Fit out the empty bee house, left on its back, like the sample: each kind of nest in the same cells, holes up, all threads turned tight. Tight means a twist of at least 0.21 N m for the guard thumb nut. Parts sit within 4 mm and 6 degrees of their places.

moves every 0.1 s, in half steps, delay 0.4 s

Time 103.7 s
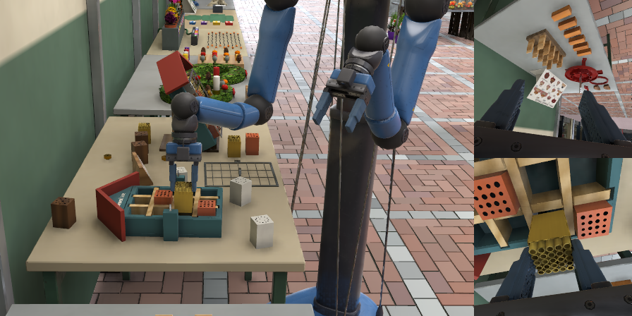C521 R468667614500596474600500501048e520629687 L557599558457571444580500440072e608624625

hold
R501504498
R501510498
R500514500
R502518501
R502528501
R500538500
R499540502
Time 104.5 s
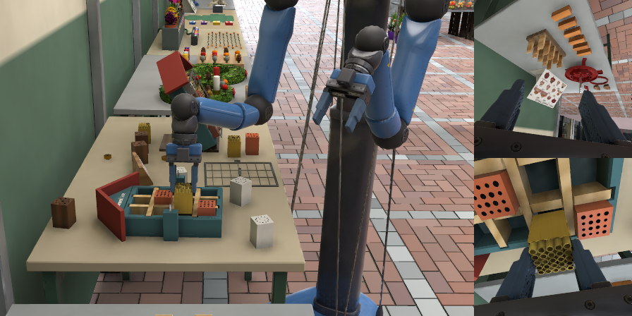C521 R468668614500596474600500501048e520629687 L557599558457571444580500440072e608624625

R499538502
R500528500
R500516500
R502508501
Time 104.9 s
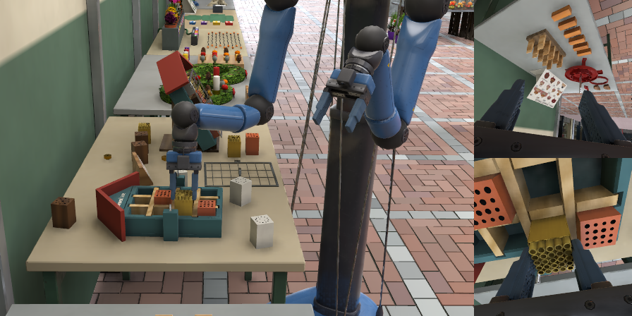C521 R468675614500597474600500501048e521629688 L557599558457571444580500440072e608624625

hold
hold
R500500500500502500510
R500500500500502500507
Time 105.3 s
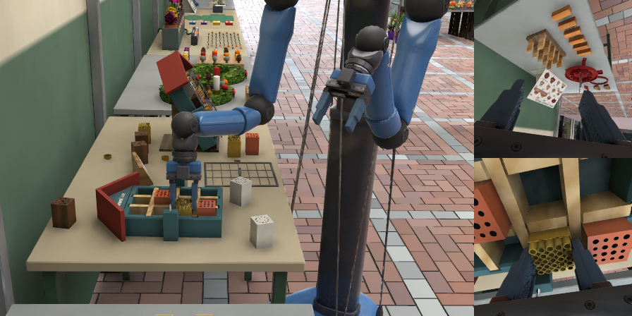C521 R468681614500596474600500501048e521629689 L557599558457571444580500440072e608624625

hold
hold
hold
hold
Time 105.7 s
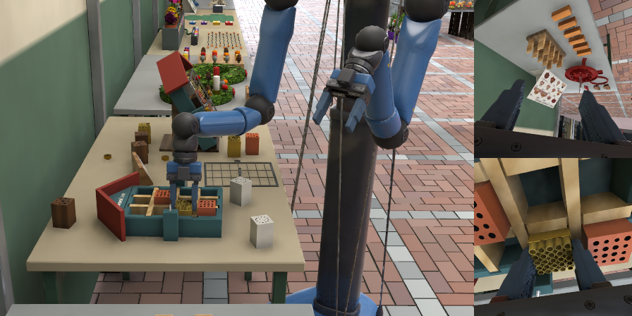C521 R468681614500596474600501501048e521629689 L557599558457571444580500440072e608624625

R499492502
R499482502
R498466508500504500500
R494448517500508500500
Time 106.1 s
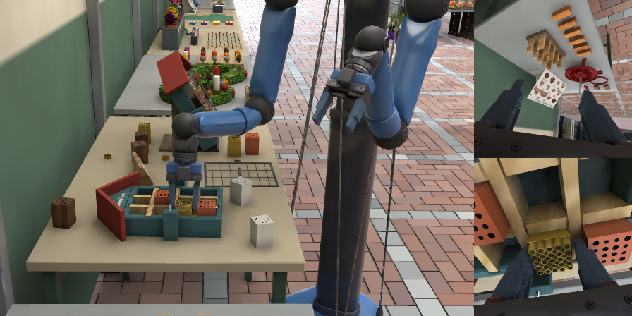C521 R468681614500596474600500501055e521629689 L557599558457571444580500440072e608624625

R485444537500520500516
R472454564497538501500
R463470589497552503500
R457486608496562505500
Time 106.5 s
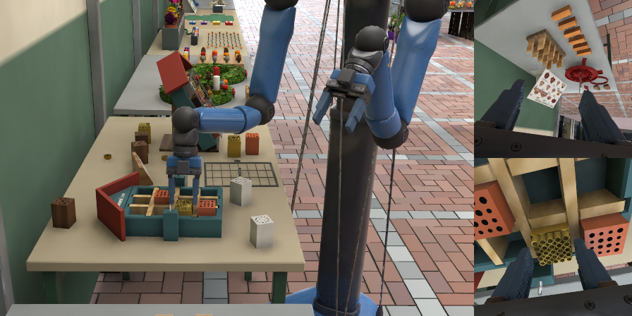C521 R467674616499596473600501498055e521630690 L557599558457571444580500440072e608624625

R454498618496566505500
R454500620496566505500
R452500619497568505500
R453500617497568505500
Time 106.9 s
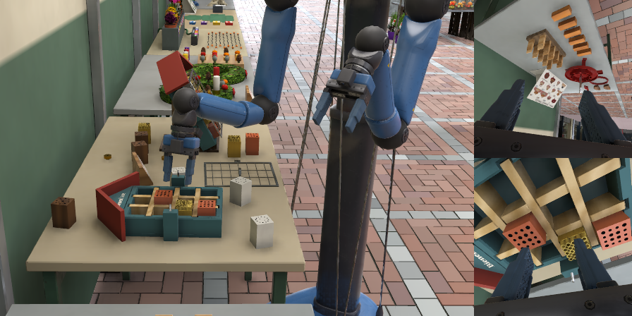C521 R460667634487596474592502461066e527631698 L557599558457571444580500439072e608624625

R454500620497568505500
R453500621497568505500
R453500621499568506500
R454500624501568507500
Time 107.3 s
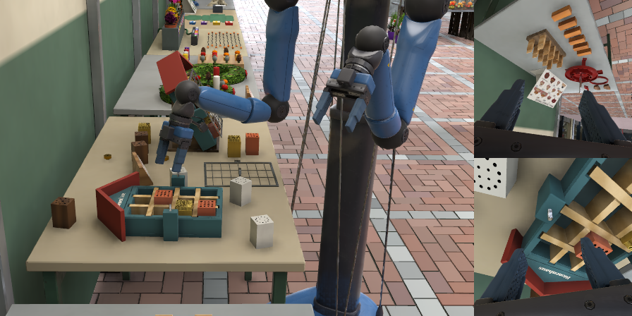C521 R449667661472594481560502420071e536632705 L557599558457571444580500440072e608624625

R456500625501568507500
R456500625501568507500
R456500625502568505500
R456498625505568504500
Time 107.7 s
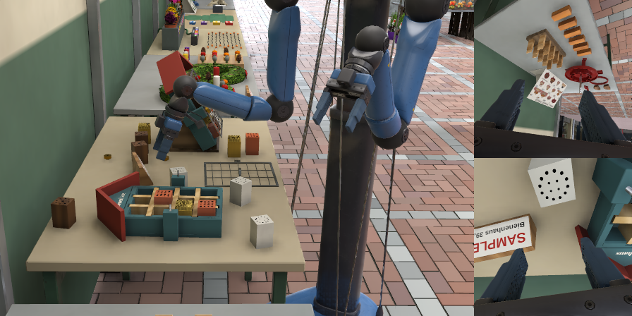C521 R440667685463593495519502402071e538632705 L557599558457571444580500439072e608624625

R457498626505568504500
R460500625504568506500
R461498623506568507500
R461498623506568505500
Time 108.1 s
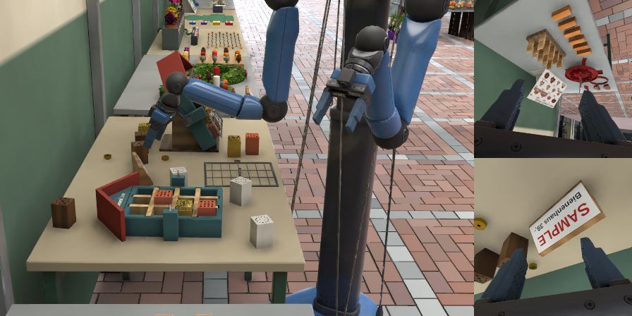C521 R431666712461591516467502406071e533632705 L557599558457571444580500439072e608624625

R463498619505566504500
R465498614505564504500
R470508594505552504500
R479526565503536503500
